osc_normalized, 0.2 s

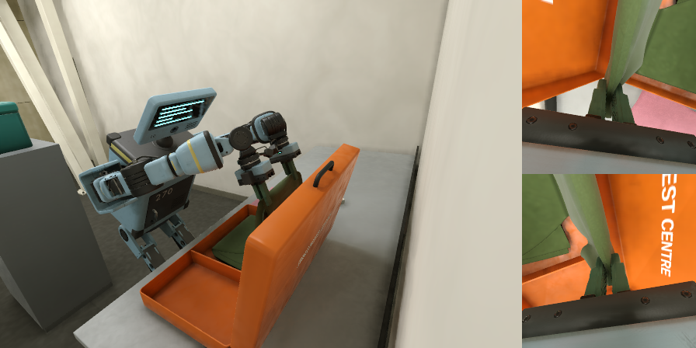R 689 -105 293, 36 -1 -93, 93 -1 36, 9. L 686 102 292, 36 0 -93, -93 1 -36, 10. Base. Camera 1056 -694 678, -50 78 -39, 86 51 -7

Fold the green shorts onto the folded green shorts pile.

[-0.029, 0.002, -0.059, -0.001, -0.012, -0.002, 0.93, -0.023, -0.003, -0.056, 0.000, -0.029, 0.000, 0.89, 0.000, 0.000, 0.000]
